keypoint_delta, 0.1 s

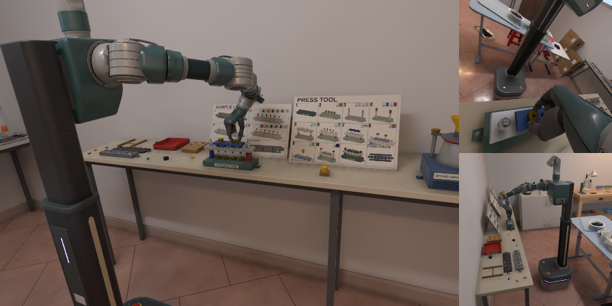R 1 331 1193, 1 100 -1, -89 1 -45, 10, tips 14 29 124, 15 63 125, 7 45 63, -10 42 56, -22 42 51. Base. Camera 457, -2 31 95, 100 8 0

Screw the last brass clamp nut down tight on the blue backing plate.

R502500498491500494506500511t503517495i502486495m500500500r500500500l500500500 B500500500
